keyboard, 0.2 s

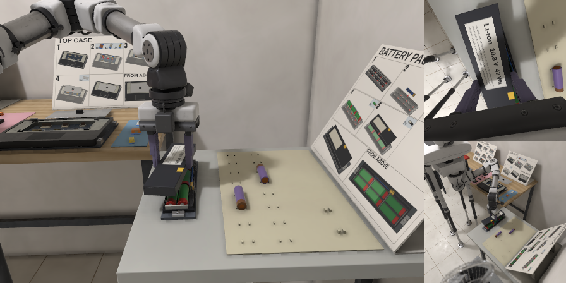R -87 283 635, 0 100 0, 99 0 -12, 57. Camera 340, -1 35 93, 100 2 0

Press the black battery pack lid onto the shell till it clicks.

> a9 f3 s2 q6 x13
